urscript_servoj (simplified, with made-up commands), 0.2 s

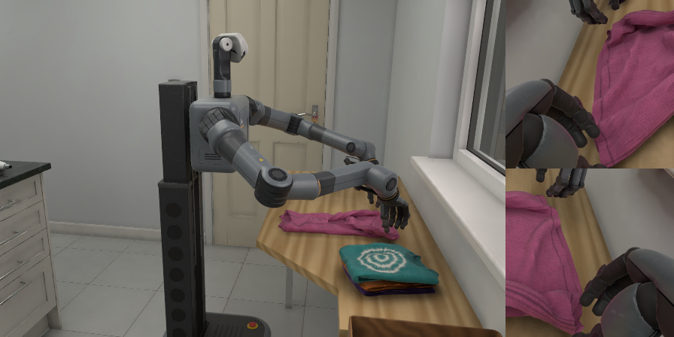R joints 43 49 -45 92 74 -53 -15, 643 -137 60, 3 4 -100, 59 80 6, 29, tips 17 24 124, 26 70 124, 6 70 124, -15 70 121. L joints 52 56 -60 92 87 -44 -20, 632 145 45, 1 -4 -100, -54 84 -4, 29, tips 17 -24 123, 26 -69 124, 6 -70 125, -15 -70 121. Torso joints 639. Base. Camera 377 -1522 614, -14 96 -26, 99 14 0
right: servoj([0.7512, 0.8546, -0.7940, 1.6086, 1.2860, -0.9186, -0.2643])
right: rq_move(178)
right: set_thumb([0.017, 0.024, 0.124])
right: set_index([0.026, 0.070, 0.124])
right: set_middle([0.006, 0.070, 0.124])
right: set_ring([-0.015, 0.070, 0.121])
left: servoj([0.9016, 0.9792, -1.0497, 1.6010, 1.5166, -0.7729, -0.3525])
left: rq_move(178)
left: set_thumb([0.017, -0.024, 0.123])
left: set_index([0.026, -0.069, 0.124])
left: set_middle([0.006, -0.070, 0.125])
left: set_ring([-0.015, -0.070, 0.121])
set_torso([0.639])
set_base([0.000, 0.000, 0.0000])

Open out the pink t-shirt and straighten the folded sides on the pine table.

right: servoj([0.7525, 0.8523, -0.7975, 1.6059, 1.2815, -0.9183, -0.2633])
right: set_index([0.025, 0.069, 0.124])
right: set_middle([0.006, 0.069, 0.124])
right: set_ring([-0.014, 0.069, 0.121])
left: servoj([0.9000, 0.9784, -1.0508, 1.6028, 1.5126, -0.7696, -0.3497])
left: set_thumb([0.017, -0.025, 0.123])
left: set_index([0.025, -0.069, 0.124])
left: set_ring([-0.014, -0.070, 0.121])
set_base([0.000, 0.000, -0.0001])
